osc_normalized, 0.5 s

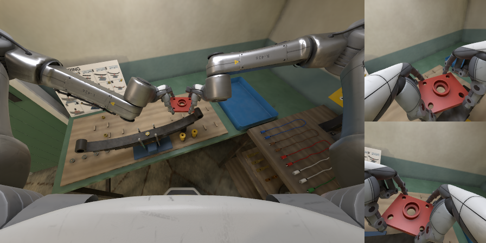R 550 -35 244, 2 35 -94, 100 -7 0, 59, tips 10 0 134, 16 101 135, 7 49 68, -11 47 60. L 548 46 243, 2 -42 -91, -100 -6 0, 57, tips 11 -2 134, 17 -102 136, 7 -48 68, -11 -47 60. Base. Head 0 55. Camera 131 2 690, 57 0 -82, 0 -100 0

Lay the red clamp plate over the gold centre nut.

[0.001, 0.004, -0.001, 0.000, 0.000, 0.000, 0.16, 0.000, 0.000, 0.000, 0.000, 0.000, 0.000, 0.000, 0.000, 0.000, 0.000, 0.000, 0.000, 0.001, 0.003, -0.001, 0.000, 0.000, 0.000, 0.19, 0.000, 0.000, 0.000, 0.000, 0.000, 0.000, 0.000, 0.000, 0.000, 0.000, 0.000, 0.000, -0.416, 0.021, 0.406, 0.000, 0.000]
